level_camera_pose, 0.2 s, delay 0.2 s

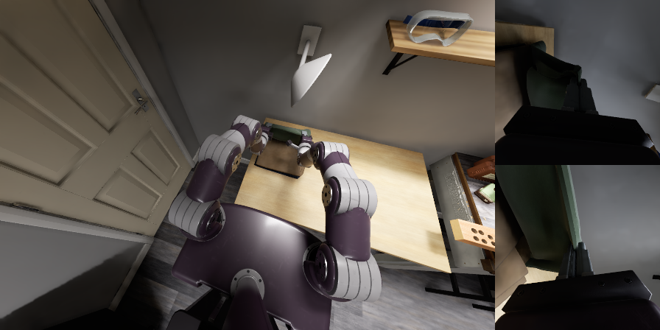R 321 734 620, 20 26 95, 7 -97 25, 7. L 128 733 683, 37 25 89, 8 -97 24, 5. Base. Head 20 60. Camera 1710, 0 87 49, 100 0 0
R580683405520526595507403525007 L532683421537525589508403524005 B500500500 E500500

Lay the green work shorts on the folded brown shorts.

R578685399522528593508404527006 L530685415536527590508404526007
